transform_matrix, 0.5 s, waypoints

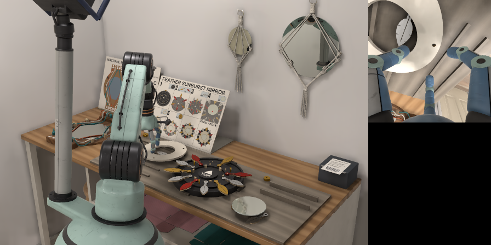R 458 362 82, 0 -5 -100, -100 0 0, 72, tips 0 -48 147, 36 21 146, -37 21 146. Base. Camera -857 -932 950, 71 59 -38, 64 -77 -2
matrix: -0.003 -1.000 -0.003 0.458 -0.999 0.003 -0.049 0.362 0.049 0.003 -0.999 0.082; gripper: 0.072; thumb: 0.000 -0.048 0.147; index: 0.036 0.021 0.146; middle: -0.037 0.021 0.146
base: 0.000 0.000 0.000

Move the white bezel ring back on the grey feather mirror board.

matrix: -0.001 -1.000 -0.002 0.457 -0.999 0.002 -0.045 0.366 0.045 0.002 -0.999 0.066; gripper: 0.076; thumb: 0.000 -0.046 0.147; index: 0.039 0.023 0.146; middle: -0.040 0.023 0.146
